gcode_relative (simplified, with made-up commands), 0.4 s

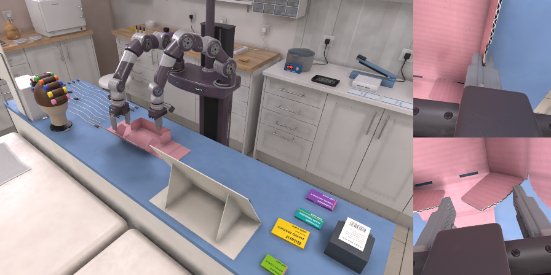R 579 -137 77, 7 0 -100, 100 -2 7, 77. L 452 18 56, 2 0 -100, -100 1 -2, 3. Base. Camera 1353 941 860, -68 -46 -57, -57 82 2

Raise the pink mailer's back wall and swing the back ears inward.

T1 G91 G1 X-15.6 Y0.6 Z5.9 A0.1 B3.2 C-0.1 S76.4
T2 G91 G1 X0.0 Y0.0 Z0.0 A0.0 B0.0 C0.0 S0.0
